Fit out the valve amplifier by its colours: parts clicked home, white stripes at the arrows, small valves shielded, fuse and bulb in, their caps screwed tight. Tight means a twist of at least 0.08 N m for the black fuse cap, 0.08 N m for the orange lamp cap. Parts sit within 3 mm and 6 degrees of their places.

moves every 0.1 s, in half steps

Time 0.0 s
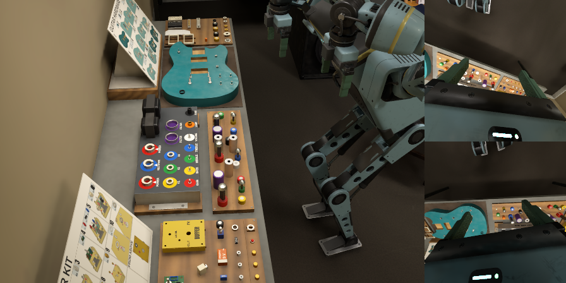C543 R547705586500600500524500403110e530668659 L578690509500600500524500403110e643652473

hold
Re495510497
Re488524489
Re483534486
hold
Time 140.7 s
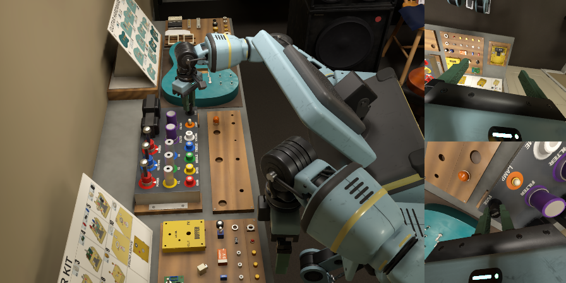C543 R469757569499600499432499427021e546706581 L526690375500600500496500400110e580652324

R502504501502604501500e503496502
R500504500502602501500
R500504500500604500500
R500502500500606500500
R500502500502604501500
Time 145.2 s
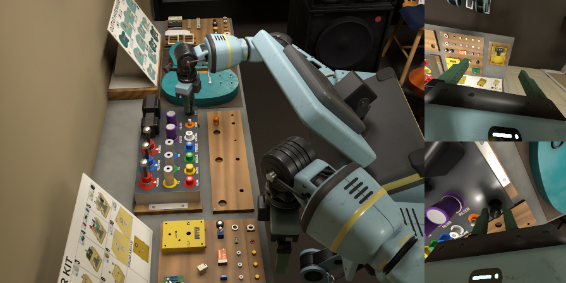C543 R469758569500600501524499597030e546706581 L526690375500600500496500400110e580652324

R500498500500392500500
R500500500501392498500
R500502500501394498500
R500500500498392499500
R500500500498392499500e502496501
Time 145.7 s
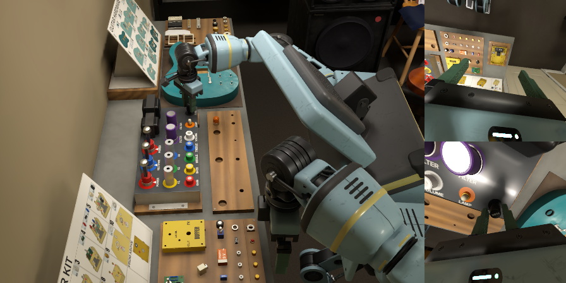C543 R469757569499600500429499571030e546706581 L526690375500600500496500400110e580652324

R500500500500392500500
R500500500500392500500
R500500500499394497500
R499500502501392498500
R500500500500392500500
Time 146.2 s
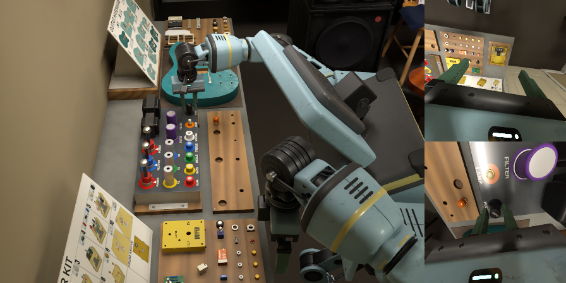C543 R469757569499600500403499475030e546706581 L526690375500600500496500400110e580652324

R500500500498392499500e498496499
R500500500498392499500
R498500499500392500500
R500502500501394498500
R500500500500394500500
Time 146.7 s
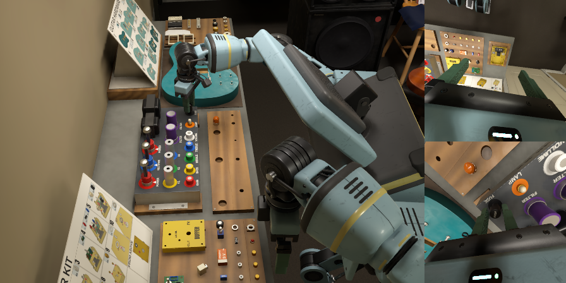C543 R469757569500600499471499404030e546707581 L526690375500600500496500400110e580652324

R500500500500416500500
R500500500500460500500
hold
hold
R500500500500500500486
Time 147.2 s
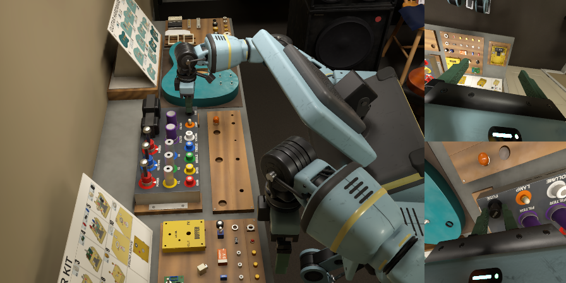C543 R469758569500600499499499400030e546707581 L526690375500600500496500400110e580652324

hold
hold
hold
R500500500500526500500e500492500
R500500500500570500494
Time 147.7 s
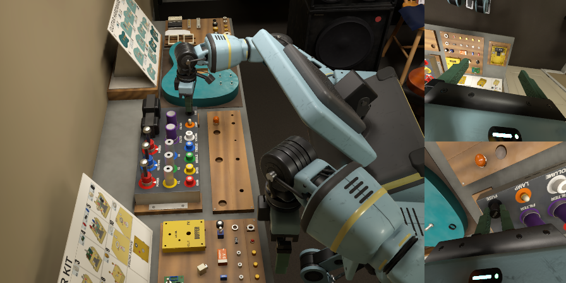C543 R469758569500600499484499401021e546706581 L526690375500600500496500400110e580652324

R500500500500598500500
R500500500500606500500
R500500500502608501500
R502500501502606501500e503496502
R502500501500608500500
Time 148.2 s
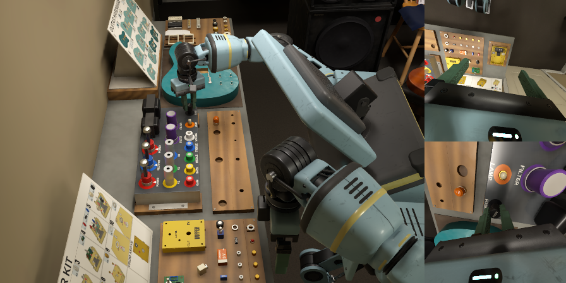C543 R469758569499600499408499461021e546706581 L526690375500600500496500400110e580652324

R500500500500608500500
R500500500502608501500
R500500500502606501500
R500500500502608501500e500494500
R500500500502608501500
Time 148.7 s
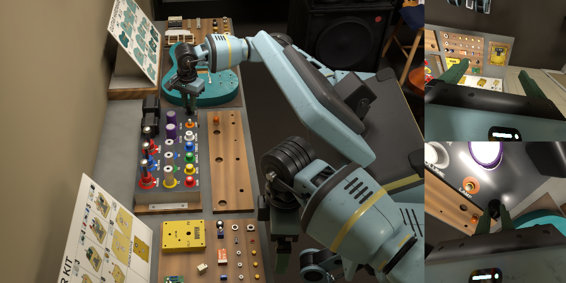C543 R469758569500600500420499559021e546706581 L526690375500600500496500400110e580652324

R500500500502608501500
R500500500501608503500
R500500500501606503500
R500500500502608501500e498494499
R500500500502608501500
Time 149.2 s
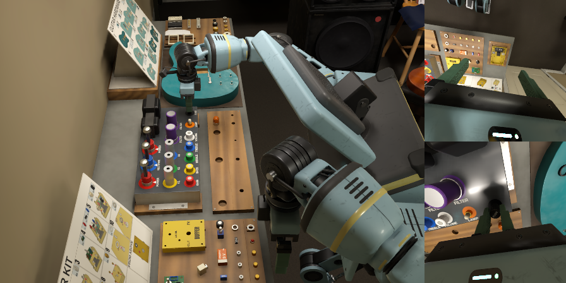C543 R469758569500600500509500600021e546706581 L526690375500600500496500400110e580652324

R500500500502608501500
R500500500502608501500
R500500500502608501500
R500500500502608501500e500494500
R500500500501608498500
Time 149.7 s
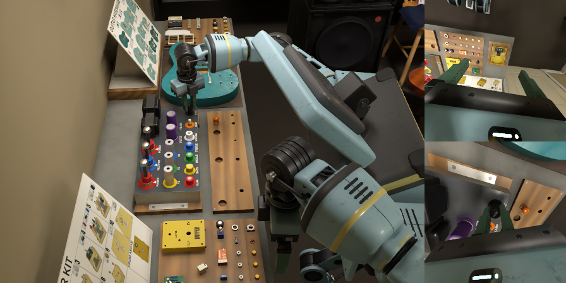C543 R469758569500600500590500543021e546706581 L526690375500600500496500400110e580652324

R500500500501608498500
R500500500502606501500
R500500500502608501500
R500500500500608500500e498496499
R500500500500606500500
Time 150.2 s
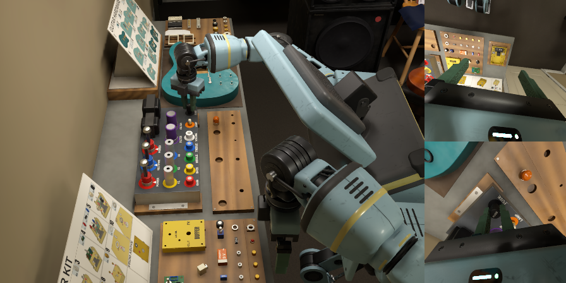C543 R469758569501600499584499446021e546706581 L526690375500600500496500400110e580652324

R500500500500608500500
R500500500500584500500
R500500500500540500500
hold
hold
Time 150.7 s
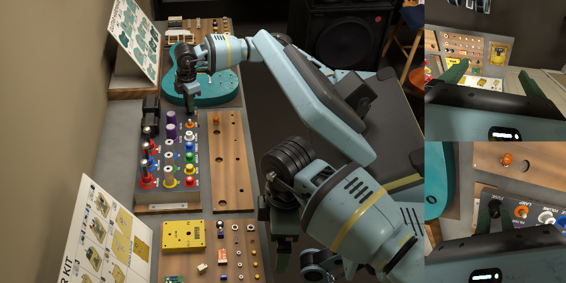C543 R469758569501600499549499413021e546706581 L526690375500600500496500400110e580652324

R500500500500500500510
R500500500500500500509
hold
hold
R500500500500492500500
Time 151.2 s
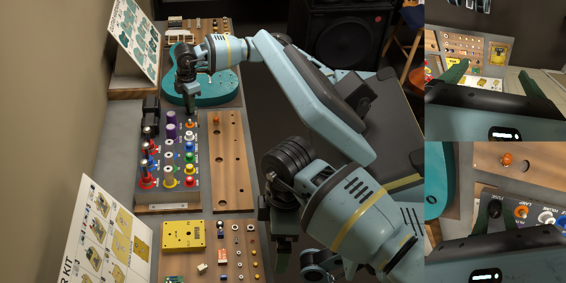C543 R469758569501600499550499413030e546706581 L526690375500600500496500400110e580652324

R500500500500454500500
R500500500500414500500
R500500500500398500500e500492500
R500500500500394500500
R500498500501392498500
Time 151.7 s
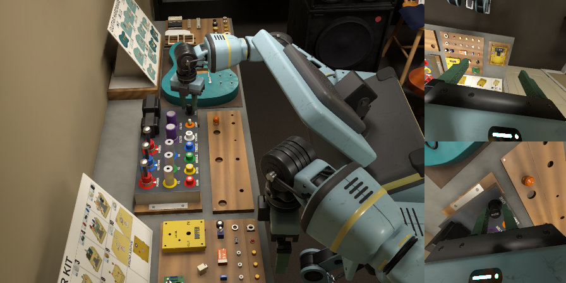C543 R469758569501600500598499480030e546705581 L526690375500600500496500400110e580652324

R500500500501394498500
R500500500498394499500
R500500500498400499500
R500500500500436500500
hold
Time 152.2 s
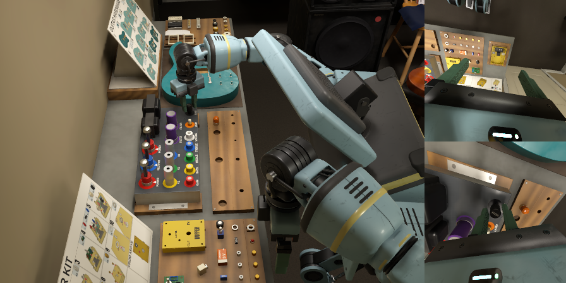C543 R469758569501600500584499555030e545706581 L526690375500600500496500400110e580652324

hold
R500500500500500500486
hold
hold
hold
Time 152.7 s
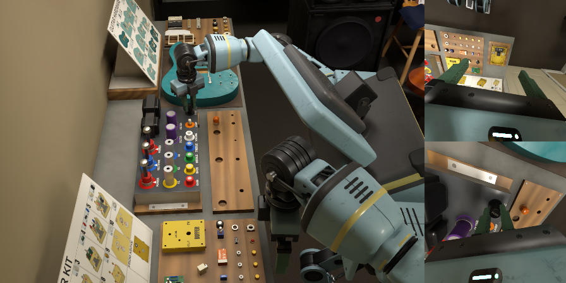C543 R469758569501600500583499555021e545706581 L526690375500600500496500400110e580652324

R500500500500508500500
R500500500500546500494
R500500500500586500500e500494500
R500500500502602501500
R499500502502608501500
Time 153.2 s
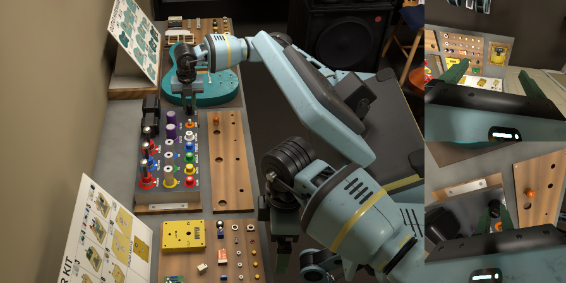C543 R469758569501600500600499494021e545705581 L526690375500600500496500400110e580653324

R499500502500606500500
R500500500500602500500
R500500500502580501500
R500500500500554500500e500496500
R500500500500528500500
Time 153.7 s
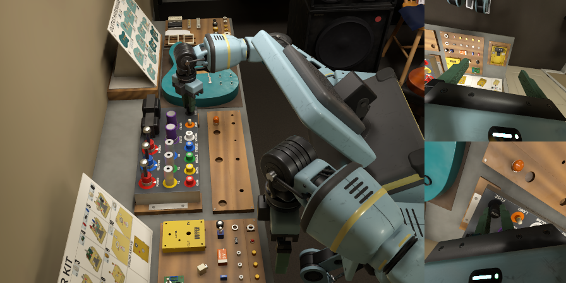C543 R469758569501600499570499429021e545706581 L526690375500600500496500400110e580652324

R500500500500510500500
hold
hold
R500500500500500500510
hold
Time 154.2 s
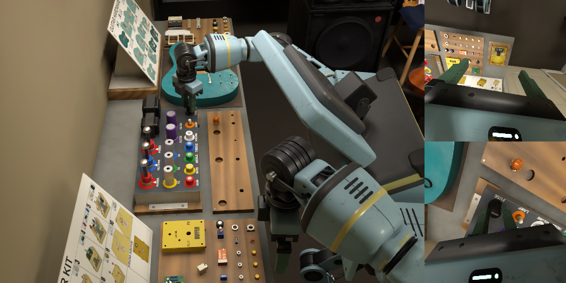C543 R469758569501600499569499427031e545705581 L526690375500600500496500400110e580652324

hold
hold
R500490500
R500470500
R502462501500480500500
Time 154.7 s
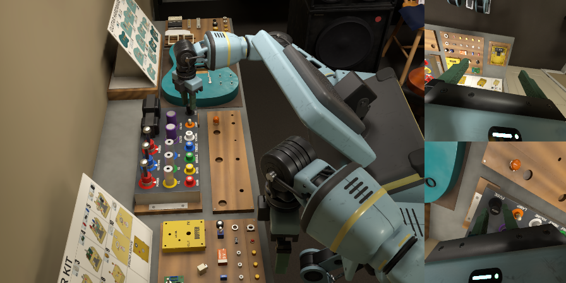C543 R469754569501600499570499429031e545705581 L526690375500600500496500400110e580652324

R504468501500444500500
R510476499500418500503
R517484499500408500500
R522492500500404500500e520494513
R523498501500402500500e523496513
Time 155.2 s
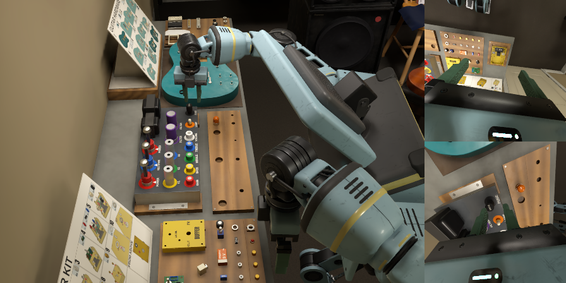C543 R473749569500600500600500502034e548703582 L526690375500600500496500400110e580652324

R525502502498402499500e524502514
R526504501498402499500e523504513
R524504499500404500500e523502513
R523506501500402500500
R523510501500402500500
